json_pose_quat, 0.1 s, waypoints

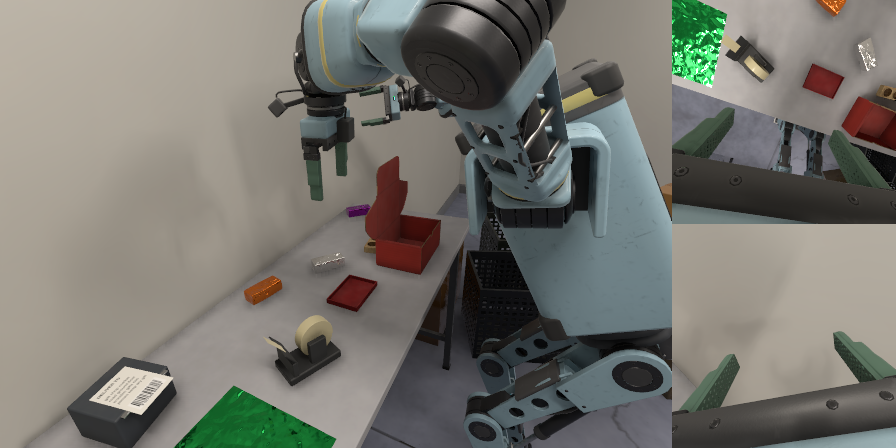R 612 -302 436, 93 35 -11, 31 -58 75, 110. L 394 311 379, 6 -6 -100, 13 -99 6, 110. Base. Camera 71 832 565, 47 -78 -41, -87 -49 -7
{"right": {"position": [0.612, -0.302, 0.436], "rotation": [0.165, 0.613, 0.425, 0.645], "gripper": 0.110}, "left": {"position": [0.394, 0.311, 0.379], "rotation": [0.030, 0.997, 0.068, 0.027], "gripper": 0.110}, "base": [0.000, 0.000, 0.000]}

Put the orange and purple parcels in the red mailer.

{"left": {"position": [0.399, 0.336, 0.375], "rotation": [0.063, 0.987, 0.139, 0.046]}}
